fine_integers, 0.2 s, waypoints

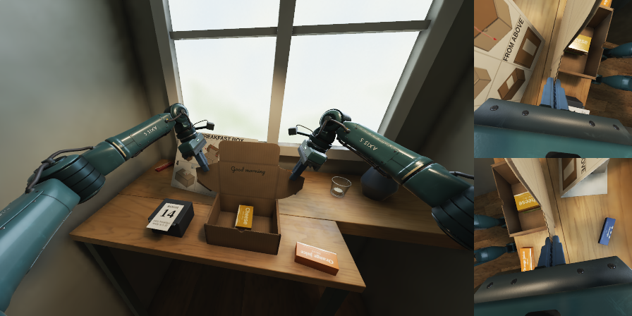R 600 -99 1124, 1 39 -92, 100 -1 1, 2. L 599 215 1127, 1 -39 -92, -100 -2 0, 2. Base. Camera 120 16 1429, 87 15 -46, 17 -99 0
60004,-9897,112394,-20163,-19916,-4156,177,59898,21466,112661,20230,-19834,4181,178,0,0,0

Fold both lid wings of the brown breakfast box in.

59453,-9881,112394,-21088,-19087,-4342,9,59364,21378,112661,21152,-19002,4367,42,-5,20,1
